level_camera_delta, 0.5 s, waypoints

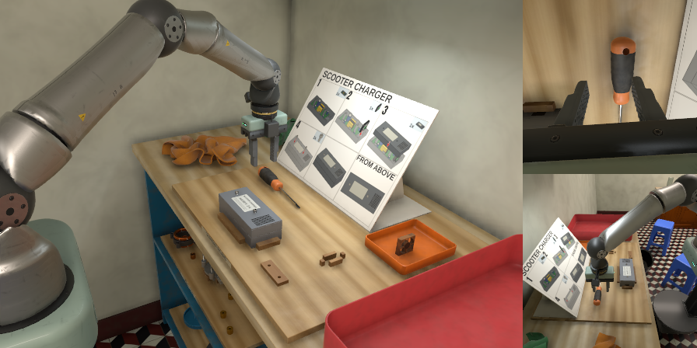R 9 501 1075, 0 100 0, 86 0 51, 48. Camera 1391, 0 45 89, 100 -1 0

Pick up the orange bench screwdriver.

R504519524501506499500
